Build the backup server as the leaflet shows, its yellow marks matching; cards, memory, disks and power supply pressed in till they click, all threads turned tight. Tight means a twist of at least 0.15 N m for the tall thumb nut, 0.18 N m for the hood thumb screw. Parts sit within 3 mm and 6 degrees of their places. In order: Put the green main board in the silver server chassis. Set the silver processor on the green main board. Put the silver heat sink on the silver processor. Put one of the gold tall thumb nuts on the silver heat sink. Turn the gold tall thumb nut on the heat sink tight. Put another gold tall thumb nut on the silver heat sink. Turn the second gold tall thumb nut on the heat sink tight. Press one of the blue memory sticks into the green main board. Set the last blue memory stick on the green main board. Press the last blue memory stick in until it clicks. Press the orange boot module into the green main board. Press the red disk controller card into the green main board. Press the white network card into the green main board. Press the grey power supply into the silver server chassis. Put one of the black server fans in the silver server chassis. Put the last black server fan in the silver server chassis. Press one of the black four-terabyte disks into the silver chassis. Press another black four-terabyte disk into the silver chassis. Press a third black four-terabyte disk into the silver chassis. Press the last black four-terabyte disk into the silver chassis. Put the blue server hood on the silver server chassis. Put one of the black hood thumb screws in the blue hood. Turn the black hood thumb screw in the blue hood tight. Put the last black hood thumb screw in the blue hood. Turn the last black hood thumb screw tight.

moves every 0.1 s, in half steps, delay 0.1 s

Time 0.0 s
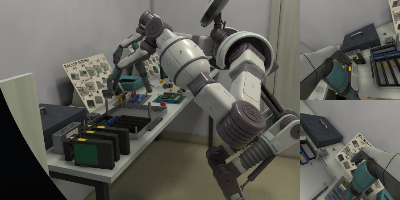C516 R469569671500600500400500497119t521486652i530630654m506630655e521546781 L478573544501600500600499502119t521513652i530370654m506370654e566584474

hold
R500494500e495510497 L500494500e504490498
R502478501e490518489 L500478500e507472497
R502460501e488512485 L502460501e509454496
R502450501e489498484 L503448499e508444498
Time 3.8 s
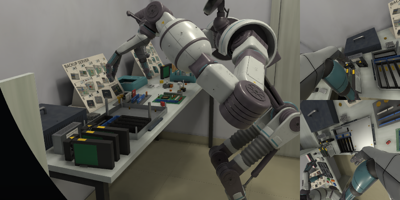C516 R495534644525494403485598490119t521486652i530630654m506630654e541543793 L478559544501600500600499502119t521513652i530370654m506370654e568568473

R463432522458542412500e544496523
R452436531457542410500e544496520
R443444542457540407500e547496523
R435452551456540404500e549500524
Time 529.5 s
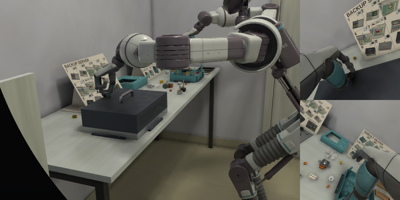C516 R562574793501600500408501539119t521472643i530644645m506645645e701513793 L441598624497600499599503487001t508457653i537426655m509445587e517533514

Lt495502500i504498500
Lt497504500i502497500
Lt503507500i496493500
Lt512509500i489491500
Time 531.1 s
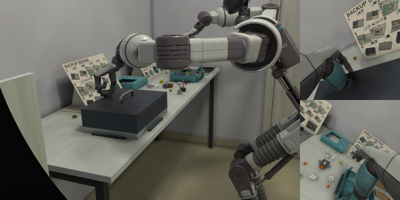C516 R562574793501600500408501539119t521472643i530644645m506645645e701513793 L441598624497600500599503487008t516462653i529422655m509445587e517533514

Lt497487499i503513498
Lt499487499i501512498
Lt496497500i503503500
Lt495500499i504499499
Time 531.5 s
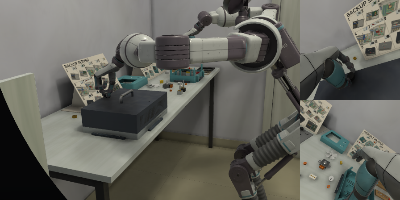C516 R562574793501600500408501539119t521472643i530644645m506645645e701513793 L441598624497600500599503487001t508457653i538427655m509445587e517533514

Lt496503500
Lt500506500i499495500
Lt508509500i492492500
Lt515509500i486491500
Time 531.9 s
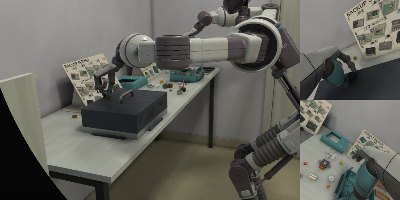C516 R562574793501600500408501539119t521472643i530644645m506645645e701513793 L441598623497600499599503487003t503458653i541425654m509445587e518533514

Lt516507500i485494500
Lt511501500i490500500
Lt505494499i496506499
Lt502489498i500511498
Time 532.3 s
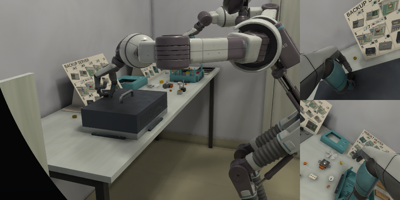C516 R562574793501600500408501539119t521472643i530644645m506645645e701513793 L441598624497600499599503487016t521467653i524417655m509445587e518533514

Lt499490498i501511498
Li502509498
Lt497491498i503509498
Lt496490498i505510498
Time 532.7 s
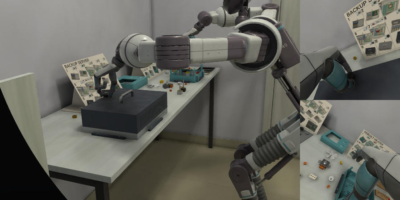C516 R562574793501600500408501539119t521472643i530644645m506645645e701513793 L441598624497600499599503487010t521463653i524421655m509445587e517533514

Lt495489498i506510498
Lt495488499i506511498
Lt495487498i505512497
Lt497487498i504513497
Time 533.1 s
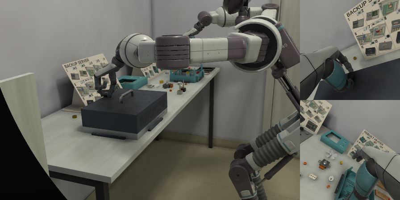C516 R562574793501600500408501539119t521472643i530644645m506645645e701513793 L441598624497600499599503487008t514461653i531422655m509445587e517533514

Lt498487498i502513497
Lt496497500i503504500
Lt496500500i504500500
Lt495502500i504498500
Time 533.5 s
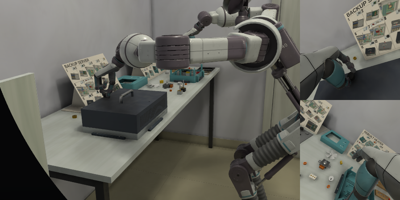C516 R562574793501600500408501539119t521472643i530644645m506645645e701513793 L441598624497600499599503487000t507456653i539427655m509445587e517533514

Lt498503500i501497500
Lt505507500i495493500
Lt513509500i487491500
Lt517508500i484492500
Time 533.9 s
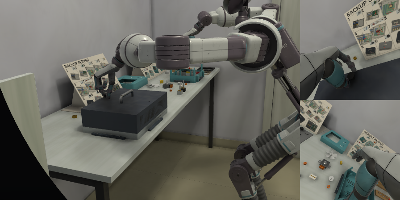C516 R562574793501600500408501539119t521472643i530644645m506645645e701513793 L441598623497600499599503487005t504459653i540424655m509445587e518533514

Lt513504500i488497500
Lt507497499i494504499
Lt503491498i499510498
Lt502489498i501511498
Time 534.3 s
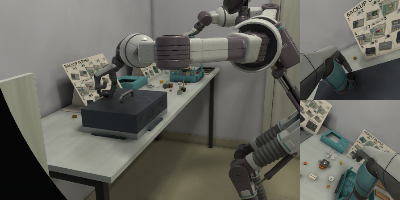C516 R562574793501600500408501539119t521472643i530644645m506645645e701513793 L441598624497600499599503487014t521466653i524418655m509445587e517533514

Lt499491498i501510498
Lt498491498i503509498
Lt496491499i504510498
Lt495490499i505510498
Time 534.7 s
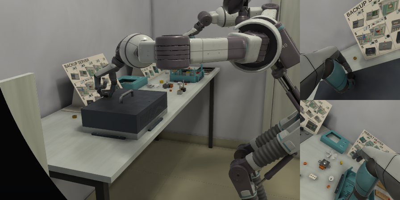C516 R562574793501600500408501539119t521472643i530644645m506645645e701513793 L441598624497600499599503487010t520463653i525421655m509445587e517533514

Lt495489499i506511498
Lt495487498i505512497
Lt496487498i504513497
Lt498487498i503513497
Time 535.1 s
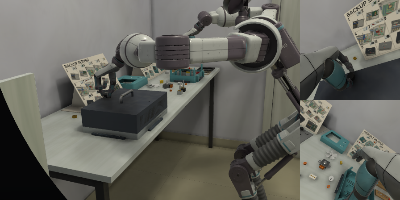C516 R562574793501600500408501539119t521472643i530644645m506645645e701513793 L441598624497600499599503487005t511459653i534423655m509445587e517533514

hold
Lt496498500i503502500
Lt495501500i504499500
Lt496502500i503497500
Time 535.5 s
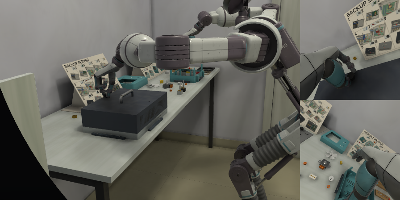C516 R562574793501600500408501539119t521472643i530644645m506645645e701513793 L441598624497600499599503487000t506456653i539427655m509445587e517533514

Lt502506500i498494500
Lt510509500i490491500
Lt516509500i485492500
Lt515506500i486496500
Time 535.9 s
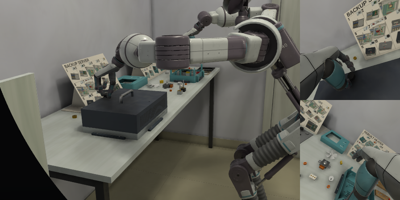C516 R562574793501600500408501539119t521472643i530644645m506645645e701513793 L441598623497600499599503487010t510463653i535419655m509445587e518533514

Lt510500499i492502499
Lt504493499i497508499
Lt502489498i500511498
Lt499490498i501510498
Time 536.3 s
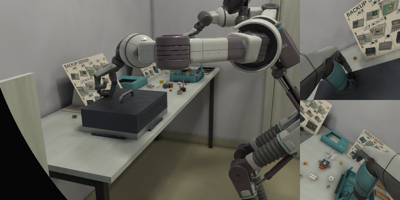C516 R562574793501600500408501539119t521472643i530644645m506645645e701513793 L441598624497600499599503487011t522464653i524420655m509445587e517533514

Lt498491498i502509498
Lt497491498i504509498
Lt496490499i505510498
Lt495489499i506511498
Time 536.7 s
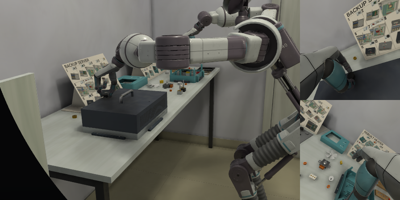C516 R562574793501600500408501539119t521472643i530644645m506645645e701513793 L441598624497600499599503487010t519463653i526421655m509445587e517533514

Lt495488498i506512497
Lt495487498i505512497
Lt497487498i503513497
Lt499487499
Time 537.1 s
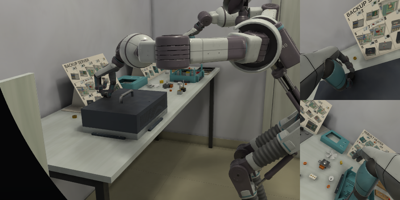C516 R562574793501600500408501539119t521472643i530644645m506645645e701513793 L441598624497600499599503487004t510459653i536424655m509445587e517533514

Lt496497500i503503500
Lt495500500i504500500
Lt495502500i504499500
Lt499505500i500496500
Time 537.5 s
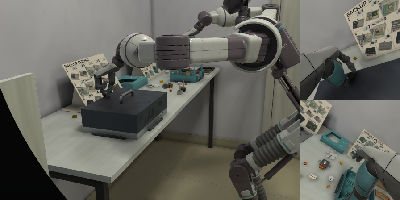C516 R562574793501600500408501539119t521472643i530644645m506645645e701513793 L441598624497600499599503487000t504456653i541427655m509445587e517533514

Lt507508500i493492500
Lt515509500i487491500
Lt517508500i485493500
Lt512502499i489499499
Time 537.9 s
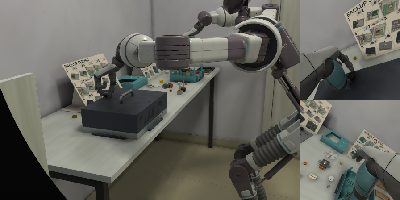C516 R562574793501600500408501539119t521472643i530644645m506645645e701513793 L441598623497600499599503487013t513465653i532418655m509445587e518533514

Lt506496499i495505499
Lt502490498i499510498
Lt501489498i500511498
Lt499491498i502510498
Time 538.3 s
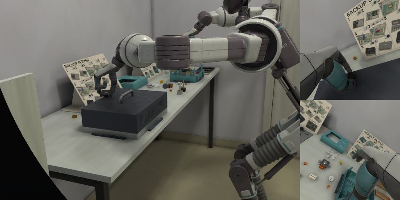C516 R562574793501600500408501539119t521472643i530644645m506645645e701513793 L441598624497600499599503487011t522463653i524420654m509445587e517533514

Lt498491498i503509498
Lt496491498i505510498
Lt495489499i506510498
Lt494488499i506511498
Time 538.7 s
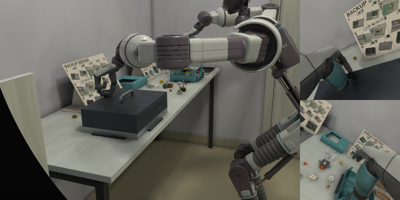C516 R562574793501600500408501539119t521472643i530644645m506645645e701513793 L441598624497600499599503487010t519463653i527421655m509445587e517533514

Lt495487499i505512498
Lt497487498i504513497
Lt498487498
Li500512497
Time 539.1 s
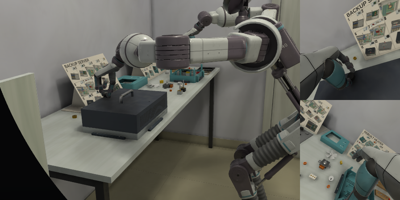C516 R562574793501600500408501539119t521472643i530644645m506645645e701513793 L441598624497600499599503487002t509458653i537425655m509445587e517533514

Lt496499500i503501500
Lt495502500i505499500
Lt497503500i502497500
Lt503507500i496493500
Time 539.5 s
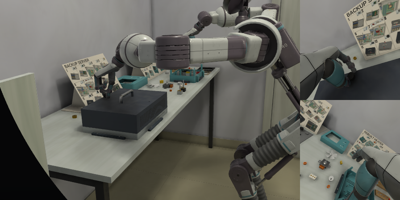C516 R562574793501600500408501539119t521472643i530644645m506645645e701513793 L441598624497600499599503487001t503457653i541427655m509445587e517533514

Lt512509500i489491500
Lt517509500i485492500
Lt514505500i487496500
Lt508498499i493503499
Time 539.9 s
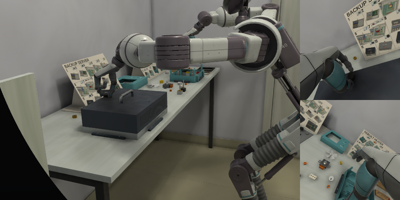C516 R562574793501600500408501539119t521472643i530644645m506645645e701513793 L441598624497600499599503487015t517466653i529417655m509445587e518533514

Lt504492499i498509499
Lt502489498i500511498
Lt499491498i501510498
Lt498491498i502509498
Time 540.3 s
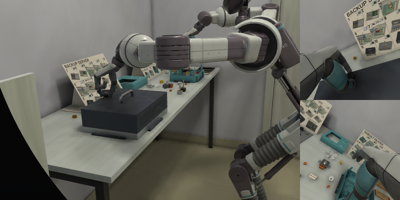C516 R562574793501600500408501539119t521472643i530644645m506645645e701513793 L441598624497600499599503487010t522463653i524421655m509445587e517533514

Lt497491498i504509498
Lt495490498i505510497
Lt495489498i506511497
Lt495488499i506512498
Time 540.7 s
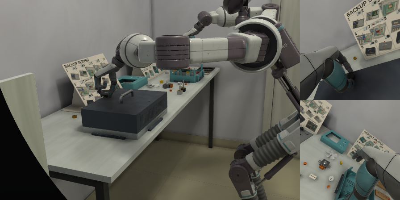C516 R562574793501600500408501539119t521472643i530644645m506645645e701513793 L441598624497600499599503487009t517462653i528421655m509445587e517533514

Lt496487499i505512498
Lt497487499i503513498
Lt499487498i501512497
Lt496497499i503503499
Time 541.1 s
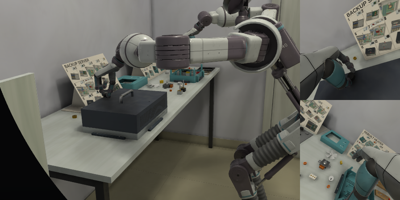C516 R562574793501600500408501539119t521472643i530644645m506645645e701513793 L441598624497600500599503487001t508457653i537426655m509445587e517533514

Lt495501500i504499500
Lt496502500
Lt501505500i499495500
Lt509508500i492492500
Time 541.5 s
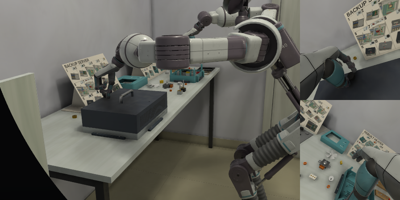C516 R562574793501600500408501539119t521472643i530644645m506645645e701513793 L441598623497600499599503487002t503457653i542426655m509445587e517533514

Lt515510500i485491500
Lt516508500i485493500
Lt510501499i490500499
Lt505494499i496506499
